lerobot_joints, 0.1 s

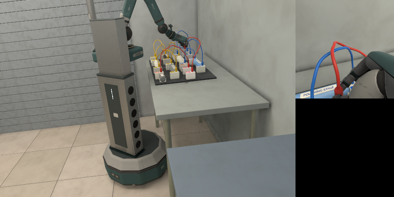R joints 47 14 144 -28 56, 398 -310 1013, 62 6 -78, 3 -100 -5, 3, tips 16 33 124, 17 57 126, 6 45 63. Torso joints 685. Base. Camera -1233 -1172 1371, 72 57 -39, 58 -81 -10
{"j1.pos": 47.1, "j2.pos": 14.2, "j3.pos": 144.2, "j4.pos": -27.6, "j5.pos": 55.7, "grip.pos": 3, "thumb_x.pos": 16.4, "thumb_y.pos": 33.2, "thumb_z.pos": 124.0, "index_x.pos": 16.9, "index_y.pos": 57.0, "index_z.pos": 125.7, "middle_x.pos": 6.0, "middle_y.pos": 45.5, "middle_z.pos": 62.7, "t1.pos": 684.8, "forward.pos": 0.0, "left.pos": 0.0, "turn_left.pos": 0.0}

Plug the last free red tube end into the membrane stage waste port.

{"j1.pos": 47.2, "j2.pos": 24.1, "j3.pos": 144.2, "j4.pos": -40.6, "j5.pos": 57.6, "grip.pos": 0, "thumb_x.pos": 18.2, "thumb_y.pos": 48.1, "thumb_z.pos": 119.1, "index_x.pos": 18.9, "index_y.pos": 41.9, "index_z.pos": 119.7, "middle_x.pos": 6.0, "middle_y.pos": 45.5, "middle_z.pos": 62.7, "t1.pos": 684.8, "forward.pos": 0.0, "left.pos": 0.0, "turn_left.pos": 0.0}
